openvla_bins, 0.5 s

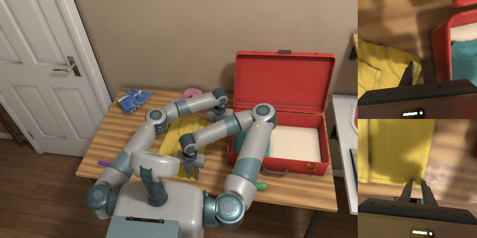R 71 284 1496, 11 69 71, 96 12 -26, 30. L 230 70 1677, 12 69 72, 95 12 -27, 25. Base. Camera 2050, -11 -69 -72

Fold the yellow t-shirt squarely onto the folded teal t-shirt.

123 128 129 129 128 128 25 124 127 129 128 128 128 21 128 128 128
